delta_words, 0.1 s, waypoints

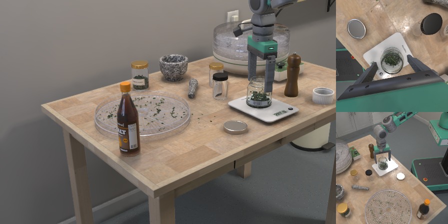R 281 530 1353, 0 100 0, -30 0 95, 100. Camera 623, -1 42 91, 100 3 0

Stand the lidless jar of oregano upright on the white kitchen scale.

R up 69 tipaway 0
